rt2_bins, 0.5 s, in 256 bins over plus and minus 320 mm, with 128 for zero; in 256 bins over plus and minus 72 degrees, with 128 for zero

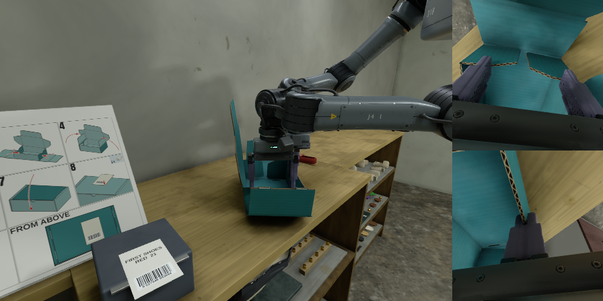R 418 24 76, -5 31 -95, -97 -22 -2, 3. L 468 193 97, -2 -1 -100, 97 23 -2, 94. Base. Camera 416 756 349, 29 -92 -28, -95 -30 -1

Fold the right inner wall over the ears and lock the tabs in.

0 128 128 128 128 128 128 255 121 127 124 128 127 128 0 128 128 128
